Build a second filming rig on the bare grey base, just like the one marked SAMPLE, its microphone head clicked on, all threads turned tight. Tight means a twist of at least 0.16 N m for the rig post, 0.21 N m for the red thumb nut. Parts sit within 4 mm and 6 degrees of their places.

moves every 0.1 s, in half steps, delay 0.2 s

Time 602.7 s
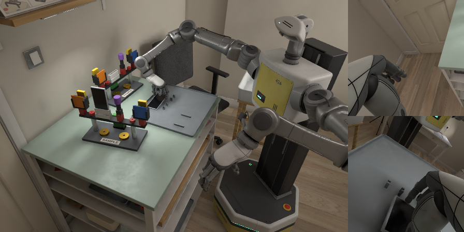C538 R479713577504600505587499451046t511506634i516589635m507547571r489545563e522628616 L537664381500600500592500538104t509510633i525388635m506387635r489387631e643631359

R518496537
R518498537
R519498536
R519498536e513492514
R519498536
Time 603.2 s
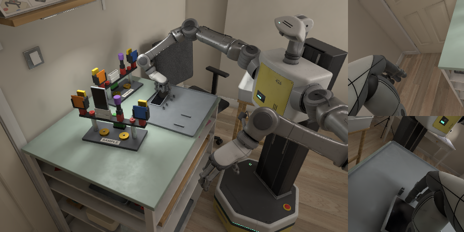C538 R483713587505600505588498452046t511506634i516589635m507547571r489545563e527626622 L537663381500600500592500538104t509510633i525388635m506387635r489387631e643631359

R519498536
R518498537
R518496537t500506500i500495500m500501499r500501499
R519498536t500500499i499506500m500500507r500499506
R517500535m500500507r500499506
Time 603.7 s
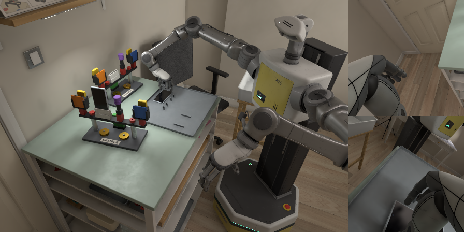C538 R488712597505600505588498452036t512513635i517583635m507548571r489545563e532625627 L537663381500600500592500538104t509510633i525388635m506387635r489387631e643631359

R512500520i500505500m500500507r500499506
R505498507m500500504r500500504
hold
Ri500501500
R503490499t499496500i500504500
